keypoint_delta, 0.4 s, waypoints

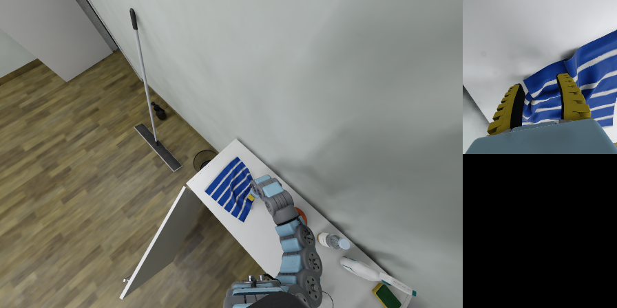R 135 946 132, -1 100 -2, -66 -2 -75, 61. Base. Head -25 69. Camera 1810, 0 93 36, 100 0 0

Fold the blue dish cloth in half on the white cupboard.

R510529525477502477512498508 B500500500
